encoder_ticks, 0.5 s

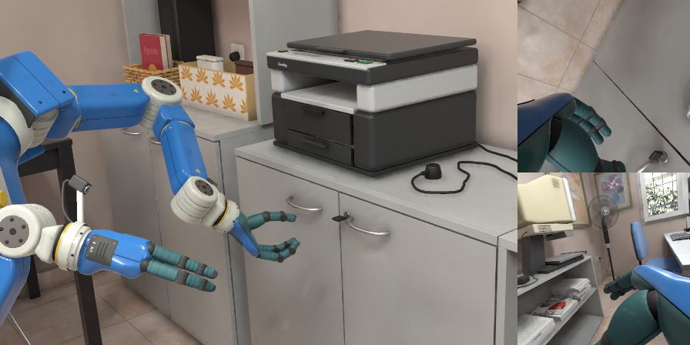R joints 11 17 -12 141 1 -78 79, 538 -125 815, 59 59 -55, 78 -60 18, 96, tips 15 -12 123, 21 106 124, 4 106 125. L joints 48 76 -77 122 13 -78 -68, 554 385 666, 85 53 0, -1 1 100, 36, tips 15 -21 125, 21 -72 125, 4 -72 125. Torso joints 366. Base. Camera 905 -947 1225, -28 91 -30, 96 27 -7
2178,2246,1911,3650,2059,1157,2952,96,15,-12,123,21,106,124,4,106,125,2589,2915,1174,3440,2195,1162,1271,36,15,-21,125,21,-72,125,4,-72,125,366,0,0,2048

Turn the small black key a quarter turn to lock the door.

done
